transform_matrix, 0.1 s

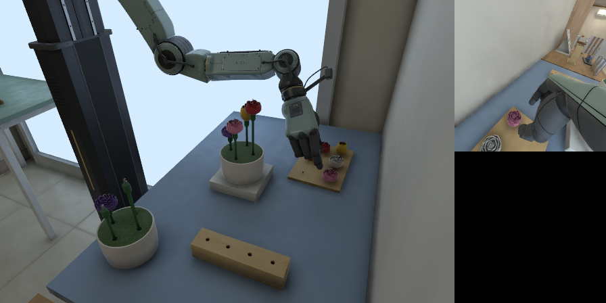R 735 -46 86, 39 6 -92, 16 -99 0, 33, tips 20 20 149, 20 92 150, 8 52 89, -13 48 80. Camera 802 -736 525, -37 76 -53, 91 41 -5
matrix: 0.909 0.157 0.386 0.735 0.145 -0.988 0.062 -0.046 0.391 0.000 -0.920 0.086; gripper: 0.033; thumb: 0.020 0.020 0.149; index: 0.020 0.092 0.150; middle: 0.008 0.052 0.089; ring: -0.013 0.048 0.080

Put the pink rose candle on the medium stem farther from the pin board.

matrix: 0.908 0.162 0.386 0.753 0.149 -0.987 0.063 -0.043 0.391 0.000 -0.920 0.076; gripper: 0.025; thumb: 0.020 0.025 0.148; index: 0.020 0.088 0.149; middle: 0.008 0.052 0.088; ring: -0.013 0.048 0.079
